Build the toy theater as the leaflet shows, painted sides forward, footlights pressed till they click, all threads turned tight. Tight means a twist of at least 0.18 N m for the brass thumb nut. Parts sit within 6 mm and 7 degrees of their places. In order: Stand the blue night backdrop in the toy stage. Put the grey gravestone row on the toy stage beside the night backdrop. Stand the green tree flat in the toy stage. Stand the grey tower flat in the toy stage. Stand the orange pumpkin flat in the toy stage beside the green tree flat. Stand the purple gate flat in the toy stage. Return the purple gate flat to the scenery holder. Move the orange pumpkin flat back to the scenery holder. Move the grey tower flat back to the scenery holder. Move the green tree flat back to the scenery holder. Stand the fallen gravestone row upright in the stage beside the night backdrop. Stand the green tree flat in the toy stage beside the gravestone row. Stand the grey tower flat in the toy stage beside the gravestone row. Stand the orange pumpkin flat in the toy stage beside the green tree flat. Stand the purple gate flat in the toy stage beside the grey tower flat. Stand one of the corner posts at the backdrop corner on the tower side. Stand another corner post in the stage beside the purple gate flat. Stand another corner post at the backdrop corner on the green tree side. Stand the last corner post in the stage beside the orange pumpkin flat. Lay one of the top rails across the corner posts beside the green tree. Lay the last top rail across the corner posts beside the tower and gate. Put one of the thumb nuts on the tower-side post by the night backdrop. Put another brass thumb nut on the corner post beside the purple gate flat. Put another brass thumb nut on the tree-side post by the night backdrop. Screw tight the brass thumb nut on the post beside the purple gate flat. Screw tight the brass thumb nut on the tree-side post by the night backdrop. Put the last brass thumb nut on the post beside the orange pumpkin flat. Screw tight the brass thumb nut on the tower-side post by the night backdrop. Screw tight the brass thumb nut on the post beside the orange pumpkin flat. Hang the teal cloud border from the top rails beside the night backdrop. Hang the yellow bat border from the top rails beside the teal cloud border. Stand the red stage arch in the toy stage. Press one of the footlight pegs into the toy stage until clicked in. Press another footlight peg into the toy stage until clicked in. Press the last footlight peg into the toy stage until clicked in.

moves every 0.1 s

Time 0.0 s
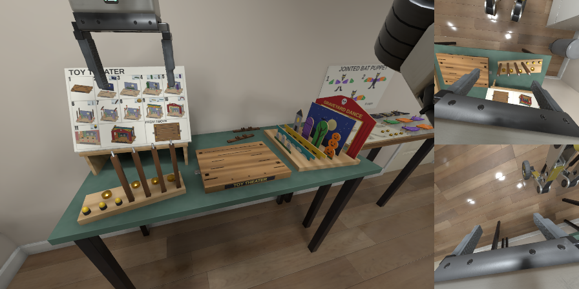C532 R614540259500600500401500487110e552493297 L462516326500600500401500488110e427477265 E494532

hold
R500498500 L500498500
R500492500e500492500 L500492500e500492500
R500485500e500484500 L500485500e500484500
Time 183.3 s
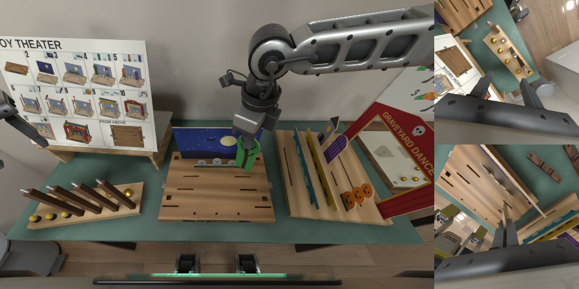C552 R515580312500600499550500587003e588514298 L405563292500600500430500429060e369528233 E500552

R444506500501478500500
R444508500500478501500
R445510501500479501500
R447512501500480501500
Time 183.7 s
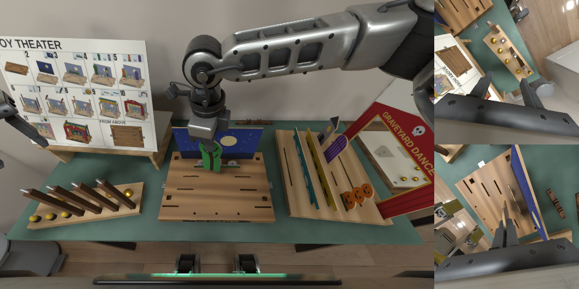C552 R491584312500600500520500598003e565517306 L405563292500600500430500429060e369528233 E500552

R450515500500481500500
R462516500501485500500
R477514501501491501500
R490511501500496501500
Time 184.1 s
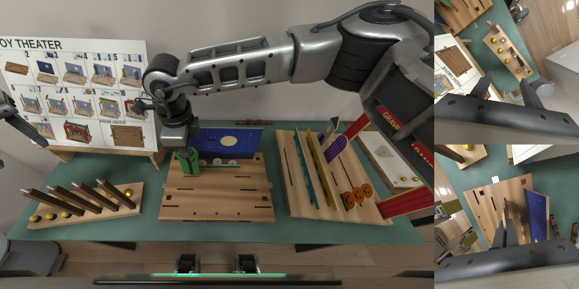C552 R477590311500600500501500600003e548522307 L405563293500600500430500429060e369528233 E500552

R496507501
hold
R500501500
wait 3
R501501500
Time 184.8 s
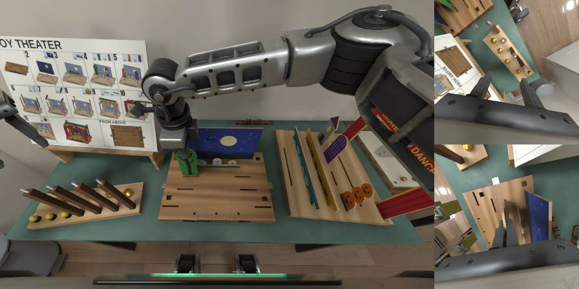C552 R476592312500600500500500600003e547523307 L405563292500600500430500429060e369528233 E500552

R501504500
R500506500
R500506500
R500505500
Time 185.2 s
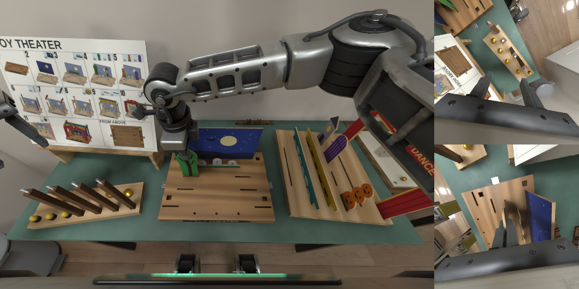C552 R476594312500600500501500600003e547525307 L405563292500600500430500429060e369528233 E500552

R500505500
R500506500
R500506500
R500506500
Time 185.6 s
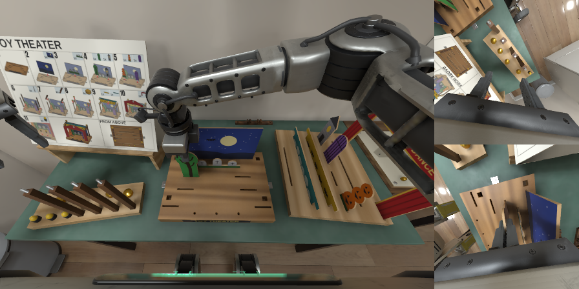C552 R476596312500600500501500600003e547526307 L405563292500600500430500429060e369528233 E500552

R500506500
R500505500
R500504500
hold
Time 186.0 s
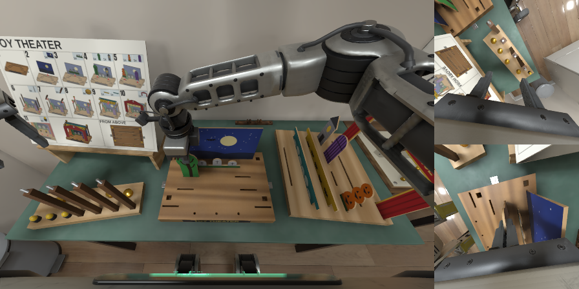C552 R476598312500600500500500600003e546527307 L405563292500600500430500429060e369528233 E500552

R500501500
hold
hold
R500500500500499500521
hold
